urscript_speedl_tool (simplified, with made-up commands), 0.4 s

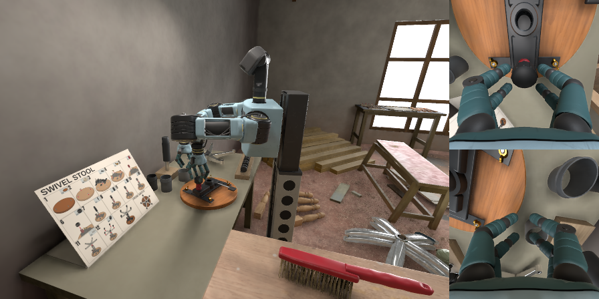R -223 530 1203, 0 100 0, -99 0 13, 16, tips 19 -17 131, 19 16 131, -19 17 131, -19 -16 131. L -126 527 1041, 0 100 0, 81 0 -59, 41, tips 18 28 131, 19 -29 131, -19 -29 131, -19 28 131. Base. Camera 670, 1 34 94, 100 -2 0

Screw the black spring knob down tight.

right: speedl(in_tool([0.000, 0.000, 0.000, 0.00, 0.00, 0.00]), a=5)
right: rq_move(218)
right: set_thumb([0.000, 0.000, 0.000])
right: set_index([0.000, 0.000, 0.000])
right: set_middle([0.000, 0.000, 0.000])
right: set_ring([0.000, 0.000, 0.000])
left: speedl(in_tool([0.001, 0.002, -0.002, 0.01, 0.00, -2.13]), a=5)
left: rq_move(162)
left: set_thumb([0.000, 0.000, 0.000])
left: set_index([0.000, 0.000, 0.000])
left: set_middle([0.000, 0.000, 0.000])
left: set_ring([0.000, 0.000, 0.000])
set_base([0.000, 0.000, 0.000])
